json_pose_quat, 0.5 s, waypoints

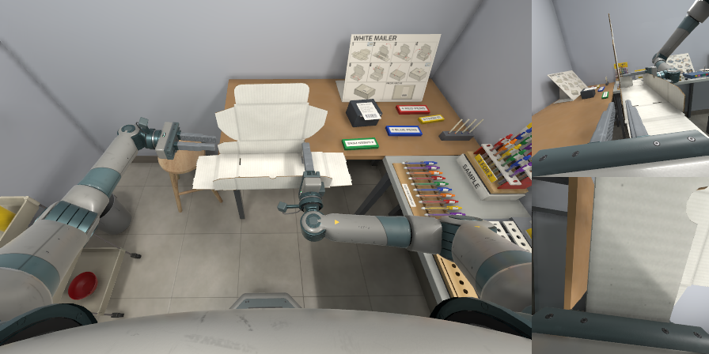R 616 -138 949, 100 -1 0, 0 0 100, 66. L 652 176 968, -1 -99 -11, -100 1 0, 25. Base. Head -1 56. Camera 127 1 1537, 56 -1 -83, -1 -100 0
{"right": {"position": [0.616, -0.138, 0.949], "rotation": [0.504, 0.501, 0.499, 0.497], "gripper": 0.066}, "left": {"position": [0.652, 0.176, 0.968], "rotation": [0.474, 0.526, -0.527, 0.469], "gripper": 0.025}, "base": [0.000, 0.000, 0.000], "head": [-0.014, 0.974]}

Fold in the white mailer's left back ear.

{"right": {"rotation": [0.503, 0.502, 0.498, 0.498], "gripper": 0.056}, "left": {"position": [0.675, 0.157, 0.956], "rotation": [0.359, 0.674, -0.550, 0.339], "gripper": 0.000}}
